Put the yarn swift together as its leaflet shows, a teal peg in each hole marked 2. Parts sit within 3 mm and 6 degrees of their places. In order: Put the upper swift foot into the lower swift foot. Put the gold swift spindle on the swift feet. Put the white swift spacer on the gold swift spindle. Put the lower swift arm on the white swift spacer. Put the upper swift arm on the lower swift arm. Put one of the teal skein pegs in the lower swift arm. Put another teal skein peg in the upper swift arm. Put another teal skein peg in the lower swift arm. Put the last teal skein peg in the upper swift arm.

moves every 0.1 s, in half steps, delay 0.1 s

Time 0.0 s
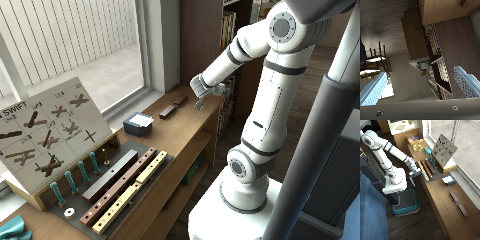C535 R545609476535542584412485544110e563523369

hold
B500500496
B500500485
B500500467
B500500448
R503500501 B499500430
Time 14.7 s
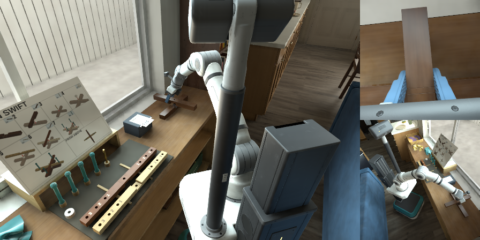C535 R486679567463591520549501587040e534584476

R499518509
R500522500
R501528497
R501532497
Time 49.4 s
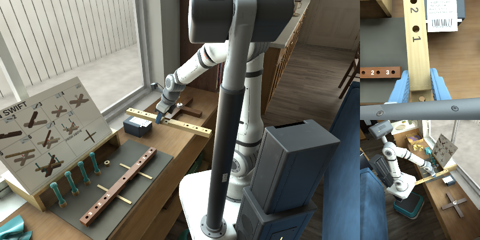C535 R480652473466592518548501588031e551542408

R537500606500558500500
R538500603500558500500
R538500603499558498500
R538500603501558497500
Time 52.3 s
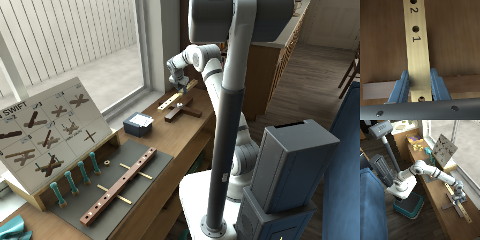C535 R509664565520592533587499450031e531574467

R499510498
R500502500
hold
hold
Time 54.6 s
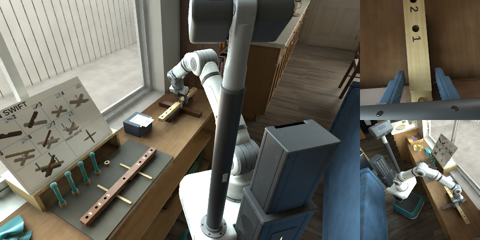C535 R509679565520592533587499450049e529580471

R493420485500492500500
R486412469500480500500
R473426441500464500500
R464452419500450500500
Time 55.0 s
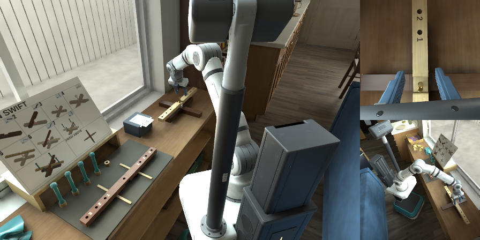C535 R507663561516592535592499460049e531572464

R459476408500444500500
R458490406500442500500
R458496406500442500500
R456498407500444500500
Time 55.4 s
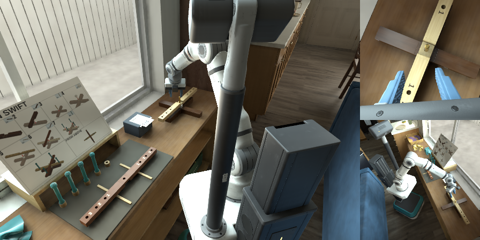C535 R498658541500592539600499501049e534558448

R458500406498444501500
R458500406498442501500
R458500406500442500500
R458500404500442500500
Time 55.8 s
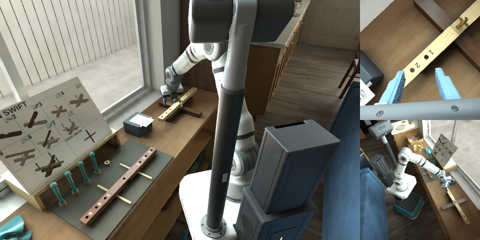C535 R489658521484592536591499542049e537551436

R458500404498444501500
R460500404498444501500
R459500402499442503500
R459500402498442501500
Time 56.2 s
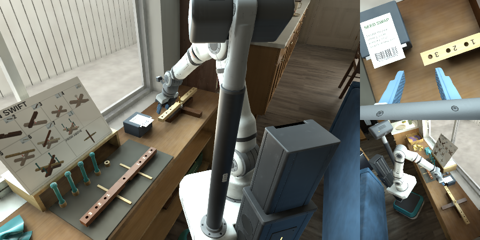C535 R480658500471592526565499576049e540547426

R459498402498442501500
R459500402498442501500
R461500401498442501500
R459500402498442501500
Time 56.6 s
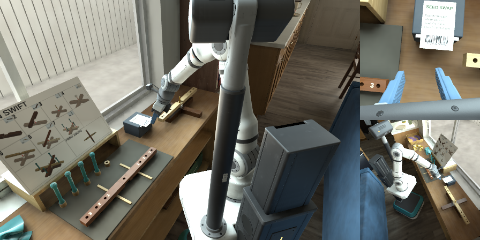C535 R471658479462592511528500596049e541545419

R460500399498442501500
R463498401498442501500
R463498401498442501500
R463500401498442501500
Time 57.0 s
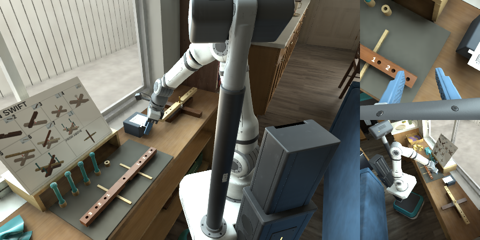C535 R463658458461592495485500599049e541544415

R463500401498442501500
R463500401498442501500
R462504399498442501500
R462512397498442501500
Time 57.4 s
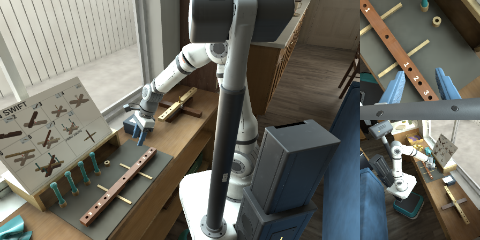C535 R456658437467592479446500584049e538545412

R460526393498444501500
R459540395497448499500
R465544413497460499500
R473544433498472501500
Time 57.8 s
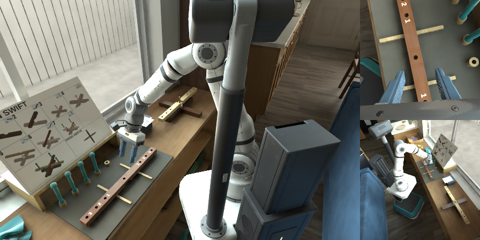C535 R448664415478592467417500556049e527547411

R484528461498486501500
R491514484498494501500
hold
R499500498
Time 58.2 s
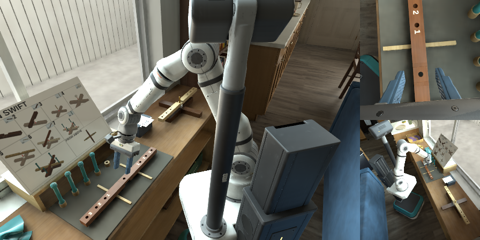C535 R445670408481591464412500548049e519550410

hold
hold
hold
R491518486
R485538471
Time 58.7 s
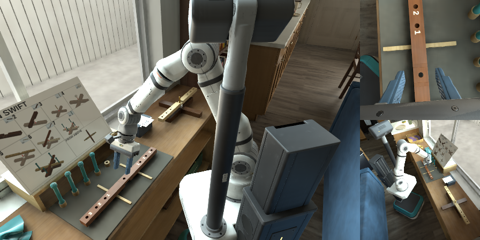C535 R445670407481591464412500548049e519550410

R483554465
R485560471
R490556480
R494546487
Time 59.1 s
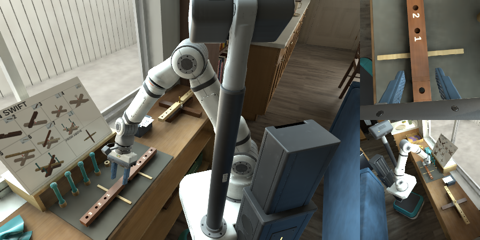C535 R441680401481591464412501548049e511555409

R498524494
hold
hold
hold
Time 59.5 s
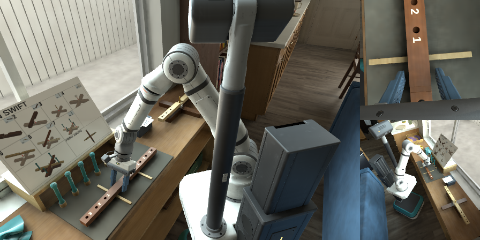C535 R440686399481591464412500548049e506558409

R500500500500500500460
R500500500500500500460
R500500500500500500460
R500500500500500500460
R500500500500500500462
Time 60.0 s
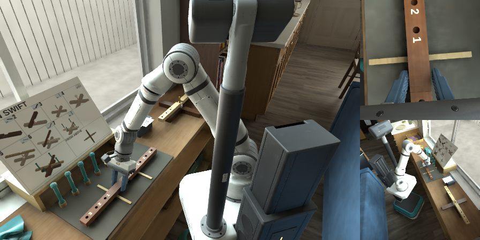C535 R440686399481591464412500548033e506558409

hold
hold
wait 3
R501478502
R501454502
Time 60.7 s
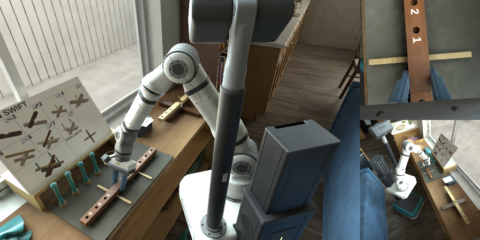C535 R440686399481591464412500548031e506558409

R503432503500502500500
R507422510500506500500
R524418537500514500500
R542418560500522500500
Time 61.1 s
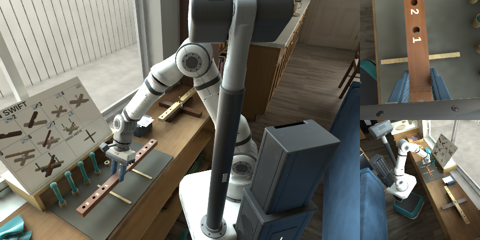C535 R441671401479591465414500551031e515552408

R552424574500526500500
R555432581502528499500
R556446592501532497500
R556460598499534498500
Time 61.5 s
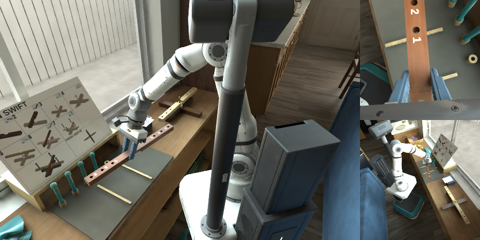C535 R453656418472591470426500567031e534545408

R555478604500534500500
R555490609502534499500
R553498611501536497500
R551500612501536497500
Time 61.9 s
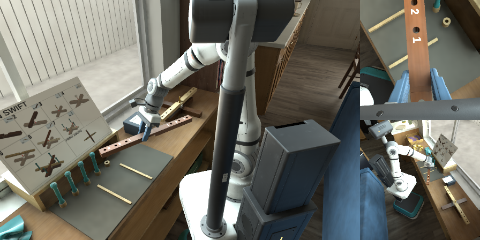C535 R464652440466591477445501584031e545543409

R550500614502536499500
R548500615502536499500
R547500617502536499500
R543502619502536499500
